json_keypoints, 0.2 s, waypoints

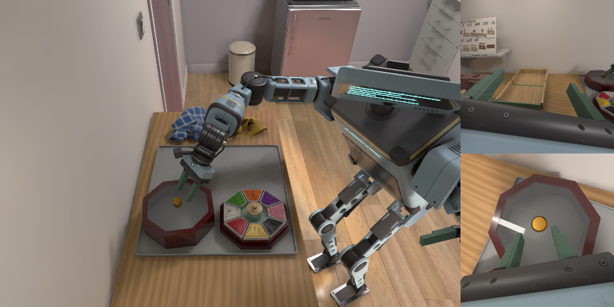R 749 -150 128, 54 9 -84, 16 -99 0, 48. L 430 453 387, 97 -25 -7, -26 -92 -30, 110. Base. Camera 954 577 970, -34 -66 -67, -89 45 0
{"right": {"points": [684.2, -160.1, 228.8, 743.2, -115.8, 128.2, 753.9, -183.3, 128.0]}, "left": {"points": [314.2, 482.6, 395.9, 413.5, 393.2, 368.1, 446.9, 512.7, 406.8]}, "base": [0.0, 0.0, 0.000]}

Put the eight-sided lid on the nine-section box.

{"right": {"points": [691.8, -163.5, 227.7, 751.7, -119.8, 127.3, 761.6, -187.4, 127.1]}, "left": {"points": [313.8, 482.6, 396.0, 413.1, 393.2, 368.2, 446.5, 512.7, 407.0]}, "base": [-0.2, -0.1, 0.000]}
